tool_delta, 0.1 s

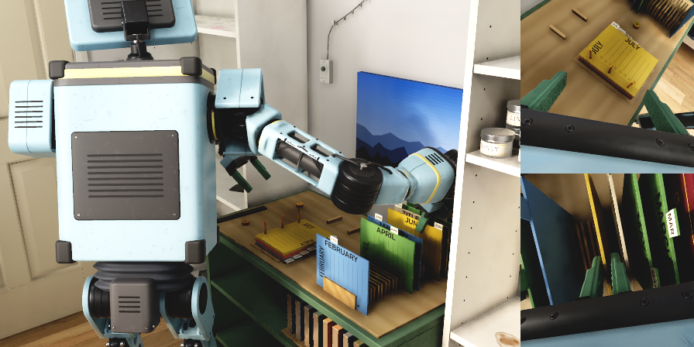R 408 673 1383, -23 91 35, 82 0 57, 12. L -34 640 1678, 63 70 -35, -48 -1 -88, 110. Base. Camera 817, -1 34 94, 100 4 0

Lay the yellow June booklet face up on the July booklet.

R495500511500500500500 L500500500 B500500500
